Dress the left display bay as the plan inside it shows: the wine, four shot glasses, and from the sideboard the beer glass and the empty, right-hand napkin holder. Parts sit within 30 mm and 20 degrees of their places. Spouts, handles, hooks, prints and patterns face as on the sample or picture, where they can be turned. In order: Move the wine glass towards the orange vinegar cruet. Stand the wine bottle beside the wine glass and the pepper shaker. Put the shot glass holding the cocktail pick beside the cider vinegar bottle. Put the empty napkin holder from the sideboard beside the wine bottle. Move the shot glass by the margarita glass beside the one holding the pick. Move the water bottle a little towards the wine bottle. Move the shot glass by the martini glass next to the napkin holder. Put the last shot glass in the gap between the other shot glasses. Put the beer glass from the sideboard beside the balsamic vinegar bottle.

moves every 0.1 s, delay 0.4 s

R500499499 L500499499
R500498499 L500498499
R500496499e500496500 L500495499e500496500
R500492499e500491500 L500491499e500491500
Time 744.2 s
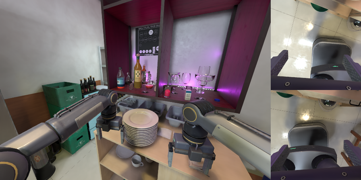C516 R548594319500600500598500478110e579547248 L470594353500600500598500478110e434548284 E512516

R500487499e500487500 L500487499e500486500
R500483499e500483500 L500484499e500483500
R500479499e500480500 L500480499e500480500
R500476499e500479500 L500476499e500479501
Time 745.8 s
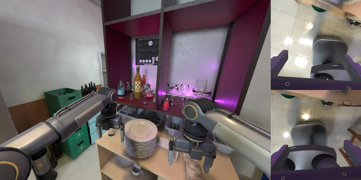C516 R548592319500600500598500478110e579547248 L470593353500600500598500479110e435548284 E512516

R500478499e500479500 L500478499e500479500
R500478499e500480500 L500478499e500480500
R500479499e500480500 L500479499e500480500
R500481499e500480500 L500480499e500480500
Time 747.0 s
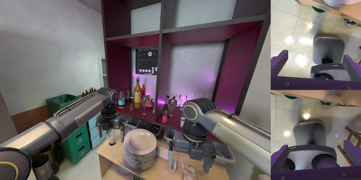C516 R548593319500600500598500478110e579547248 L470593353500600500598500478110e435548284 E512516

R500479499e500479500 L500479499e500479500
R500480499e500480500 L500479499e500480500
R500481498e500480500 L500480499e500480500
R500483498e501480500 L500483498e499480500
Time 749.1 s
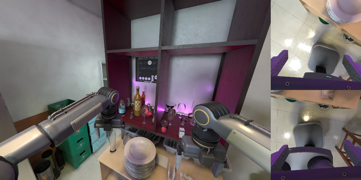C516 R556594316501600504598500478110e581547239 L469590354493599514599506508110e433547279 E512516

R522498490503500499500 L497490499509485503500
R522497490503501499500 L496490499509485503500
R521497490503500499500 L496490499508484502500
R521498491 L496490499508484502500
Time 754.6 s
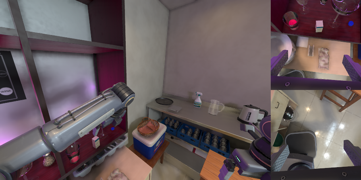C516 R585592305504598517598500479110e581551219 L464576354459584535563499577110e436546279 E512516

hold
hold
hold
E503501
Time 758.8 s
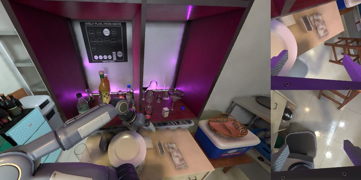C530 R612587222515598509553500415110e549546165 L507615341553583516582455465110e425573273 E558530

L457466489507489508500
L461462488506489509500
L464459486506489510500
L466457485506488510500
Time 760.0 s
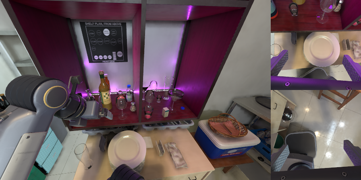C530 R612587223515598509553500415110e548546165 L458570324507583555600493499110e439576239 E558530

L500499501
hold
L501501502500501500485
L502503511498502500500
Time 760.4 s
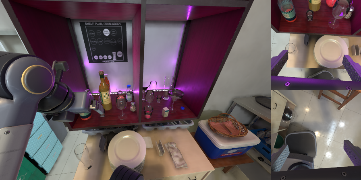C530 R612587223515598509553500415110e548546165 L454562320496582557600500507110e446572236 E558530

L503506523497503499500
L507511536496505499500
L511517544496506499500
L515523546496504499500
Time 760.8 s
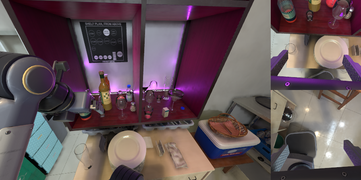C530 R612587223515598509553500415110e548546165 L454562323498583556600499505110e446571237 E558530

L517527544497502500500
L520530542497502500500
L520530541498502500500
L520531542498501501500
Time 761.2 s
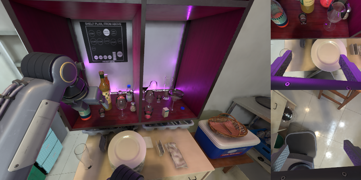C530 R612587223515598509553500415110e548546165 L459569339502586551600498499095e443565248 E558530

L519530540498501501500
L516525535
L511519527499500500500
L506510514
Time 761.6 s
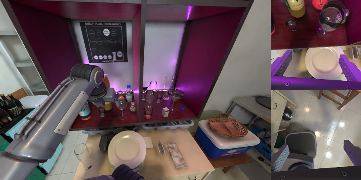C530 R612587223515598509553500415110e548546165 L468584359503589546600499496095e444558259 E558530

L502503504500500500500
hold
hold
hold
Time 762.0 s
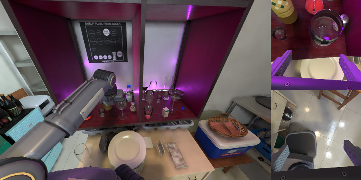C530 R612587222515598509553500415110e548546165 L472591368503589545600499496095e447553269 E558530

hold
L501500500
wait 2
L500499500
hold
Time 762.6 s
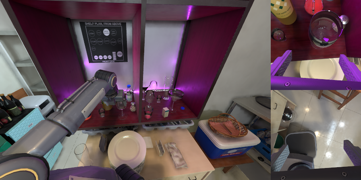C530 R612587223515598509553500415110e548546165 L472591368503589545600499496095e447553269 E558530

hold
L503506509
L506512518499501500500
L508515523
L507515525499500500500
L506515524499500500500
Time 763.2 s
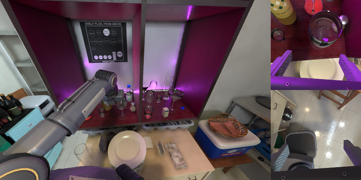C530 R612587223515598509553500415110e548546165 L473591368503589545600499496095e447552270 E558530

L505514522499500501500
L503512519499500501500
L502511515
L501506509
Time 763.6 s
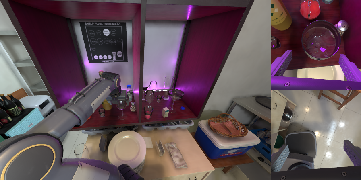C530 R612587222515598509553500415110e548546165 L476597378503590543600499495095e451548280 E558530

L500501503500500500500
hold
hold
L500500499500500500471
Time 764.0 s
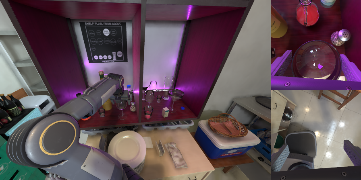C530 R612587222515598509553500415110e548546165 L477603386502591542600500495095e455546286 E558530

hold
hold
hold
hold
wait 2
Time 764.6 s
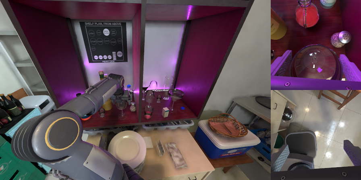C530 R612587222515598509553500415110e548546165 L477603386502591542600500495095e455546287 E558530

hold
hold
hold
L499492499e496502500
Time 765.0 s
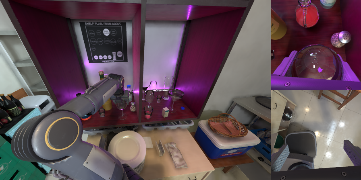C530 R612587222515598509553500415110e548546165 L477603386502591542600500495072e455546286 E558530

L499484499
L500481503
L501484508
L502490517
L502497524
L503503523
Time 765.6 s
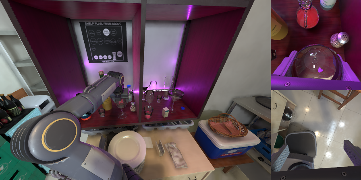C530 R612587222515598509553500415110e548546165 L477597387502591542600500495072e455547287 E558530

L502507515
L501510507
L500511501
L499507499
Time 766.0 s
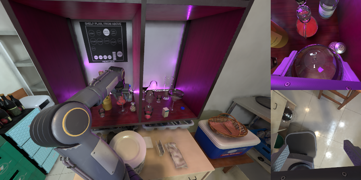C530 R612587222515598509553500415110e548546165 L478597396502591541600500495072e460545294 E558530

L499502499
hold
hold
L500500499
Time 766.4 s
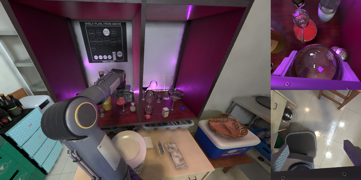C530 R612587222515598509553500415110e548546165 L478601397502591542600500495072e462544296 E558530

L500502499
L500504499
L500505499
L500505499
L500505499
L500499499
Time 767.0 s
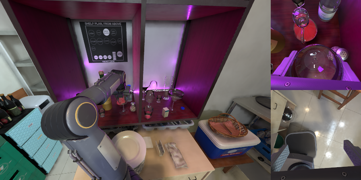C530 R612587222515598509553500415110e548546165 L478602397502591542600500495072e462544296 E558530

hold
hold
hold
hold
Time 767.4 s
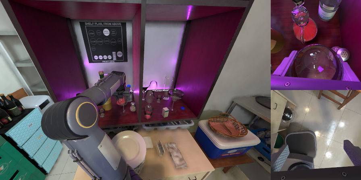C530 R612587223515598509553500415110e548546165 L478603398502591542600500495072e462544297 E558530

hold
L500499499500500500515
hold
hold
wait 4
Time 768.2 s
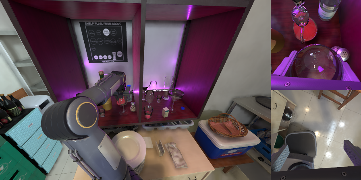C530 R612587222515598509553500415110e548546165 L478603397502591542600500495072e462544296 E558530

hold
L499500492
L498500484500501501500
L498499480500502501500
L498498478500503501500
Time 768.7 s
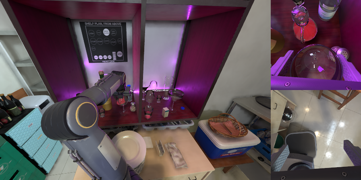C530 R612587222515598509553500415110e548546165 L478603397502591542600500495087e462544296 E558530

L498497475500504501500
L496495471500504501500
L493491465500505501500
L490485463500507501500
